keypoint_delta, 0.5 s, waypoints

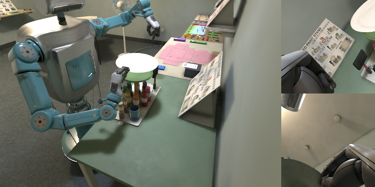R -76 379 678, 45 -5 89, -2 -100 -4, 0, tips 15 42 123, 21 53 125, 5 52 125. L 80 347 1050, 0 100 0, -72 0 70, 0, tips 22 -44 80, 18 -47 124, 6 -43 75. Base. Camera 1419, -1 61 79, 100 1 0

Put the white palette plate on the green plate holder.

R505523499487498505487498505t501511496i499491496m500495497 L500500500t500500500i499500500m500500500 B500500500
